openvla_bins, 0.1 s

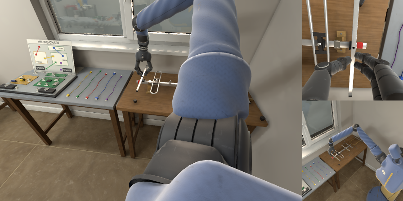R -57 -205 1062, -3 76 65, -99 -12 10, 6, tips 0 -14 176, 15 14 177, -15 14 178. Base. Head -63 40. Camera 653, 0 -76 -65

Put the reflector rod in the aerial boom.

129 128 128 128 128 128 0 128 128 128 128 128 128 128 128 128 128 128 128 128 128
